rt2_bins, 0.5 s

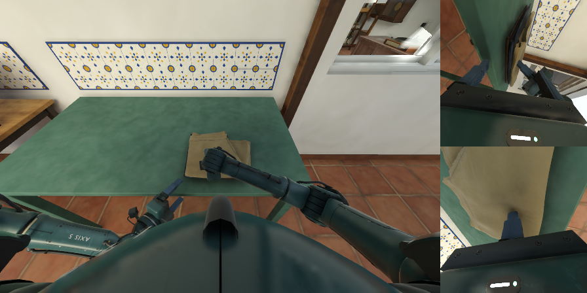R 469 39 855, 50 10 -86, -85 -14 -51, 0. L 355 153 856, 86 -46 -23, 20 -12 97, 99. Base. Head 0 48. Camera 107 0 1382, 67 0 -74, 0 -100 0

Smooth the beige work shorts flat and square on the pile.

0 128 128 133 128 128 128 255 128 128 128 128 128 128 26 128 128 128 128 128
